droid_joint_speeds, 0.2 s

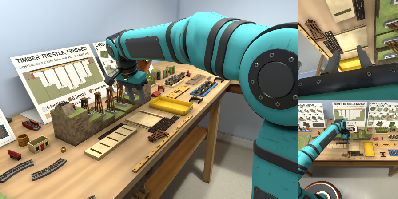R joints -27 2 97 -18 75 71, 662 233 121, 23 -21 -95, 65 76 -1, 43. Base. Camera -134 241 445, 92 -6 -38, -7 -100 -1

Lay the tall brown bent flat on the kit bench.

[0.19, 0.43, -0.79, 0.58, 0.53, -0.43, 0.61, 0.000, 0.000, 0.00]
